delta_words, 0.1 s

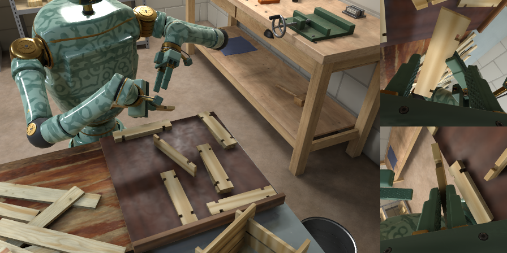R -124 661 965, 33 69 64, -1 68 -73, 9. L -100 635 1039, -25 64 -73, 45 -59 -67, 61. Base. Camera 856, 0 61 79, 100 0 0

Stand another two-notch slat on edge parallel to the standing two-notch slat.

R left 1 down 12 near 26 tipnear 9 cw 9 close 9 L right 4 down 1 near 7 ccw 3 tipleft 2 close 4 B500500500
